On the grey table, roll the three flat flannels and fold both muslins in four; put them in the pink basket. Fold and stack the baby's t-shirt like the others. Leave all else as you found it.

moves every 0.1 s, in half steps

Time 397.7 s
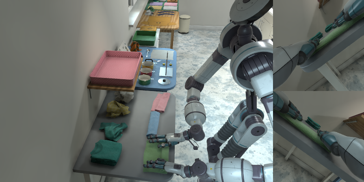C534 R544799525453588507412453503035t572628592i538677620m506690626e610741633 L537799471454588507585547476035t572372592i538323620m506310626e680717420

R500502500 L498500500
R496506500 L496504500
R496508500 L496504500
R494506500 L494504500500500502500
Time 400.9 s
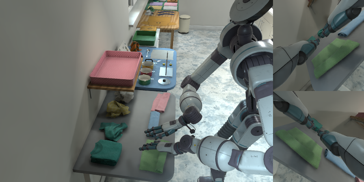C534 R545772518485599504402484508035t572628592i538677620m506690626e600737627 L535772481485599503590515458035t572372592i538323620m506310626e633670388

hold
hold
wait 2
R498500500
R498500500
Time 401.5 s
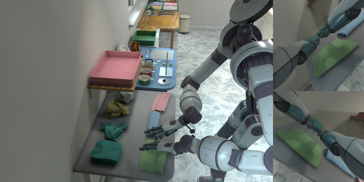C534 R545772518485599504402485508035t572628592i538677620m506690626e600737627 L535772481485599504590515458035t572372592i538323620m506310626e632670388

hold
hold
Lt504502501i499502502m500501501
Lt523522514i497512513m500508508
Lt526557536i495528525m500526520
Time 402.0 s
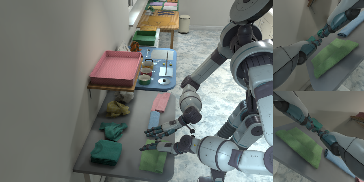C534 R545771518485599504402485508035t572628592i538677620m506690626e600737627 L535772481485599504590515458041t588385600i536330628m506316632e632670388

Lt498590554i494539528m500545525
Lt446606547i496528517m499538516
Lt432583524i497520509m499526508
Lt449543505i499508503m500516502
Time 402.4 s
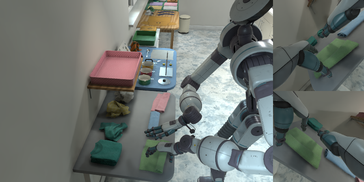C534 R545771518485599504402485508035t572628592i538677620m506690626e600737627 L535772481485599504590515458113t539500655i530372654m505363654e632670388

Lt477521496m500510501
hold
Rt504498501i499498502 Lt494506498
Rt523478514i497488513m500492508
